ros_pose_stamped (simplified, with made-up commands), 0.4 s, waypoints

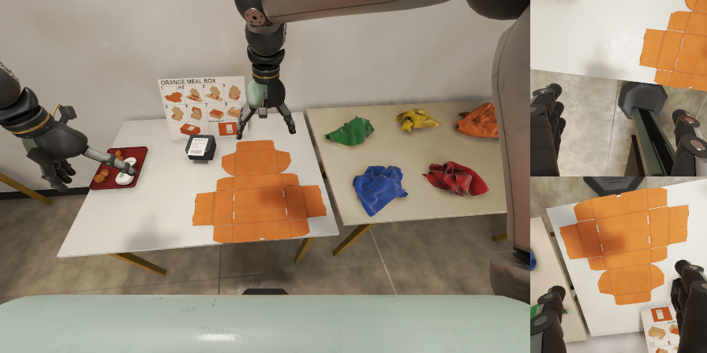R 559 1 400, 0 0 -100, 0 100 0, 126, tips 0 -75 145, 23 74 147, 0 74 147, -23 74 147. L 404 401 394, 2 -3 -100, 14 -99 3, 126, tips 0 76 145, 23 -74 147, 0 -74 147, -23 -74 147. Base. Head 0 54. Camera 127 3 777, 58 0 -81, 0 -100 0
right_pose: {position: {x: 0.5587, y: 0.0006, z: 0.4001}, orientation: {x: 0.000, y: -1.000, z: 0.002, w: 0.001}}
right_gripper: {position: 0.1261}
right_thumb: {thumb_x: 0.0000, thumb_y: -0.0753, thumb_z: 0.1451}
right_index: {index_x: 0.0230, index_y: 0.0737, index_z: 0.1467}
right_middle: {middle_x: 0.0000, middle_y: 0.0737, middle_z: 0.1467}
right_ring: {ring_x: -0.0230, ring_y: 0.0737, ring_z: 0.1467}
left_pose: {position: {x: 0.4041, y: 0.4011, z: 0.3945}, orientation: {x: 0.998, y: 0.068, z: 0.011, w: 0.013}}
left_gripper: {position: 0.1261}
left_thumb: {thumb_x: 0.0000, thumb_y: 0.0757, thumb_z: 0.1449}
left_index: {index_x: 0.0230, index_y: -0.0741, index_z: 0.1465}
left_middle: {middle_x: 0.0000, middle_y: -0.0741, middle_z: 0.1465}
left_ring: {ring_x: -0.0230, ring_y: -0.0741, ring_z: 0.1465}
base: {forward: 0.0000, left: 0.0000, turn_left: 0.000}
head: {pan: 0.000, tilt: 0.950}

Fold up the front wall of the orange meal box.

right_pose: {position: {x: 0.5593, y: -0.0006, z: 0.3999}, orientation: {x: 0.000, y: -1.000, z: 0.001, w: 0.001}}
right_index: {index_x: 0.0230, index_y: 0.0736, index_z: 0.1468}
right_middle: {middle_x: 0.0000, middle_y: 0.0736, middle_z: 0.1468}
right_ring: {ring_x: -0.0230, ring_y: 0.0736, ring_z: 0.1468}
left_pose: {position: {x: 0.3898, y: 0.4218, z: 0.3412}, orientation: {x: 0.971, y: 0.232, z: 0.025, w: 0.049}}
base: {forward: 0.0001, left: -0.0002, turn_left: -0.001}
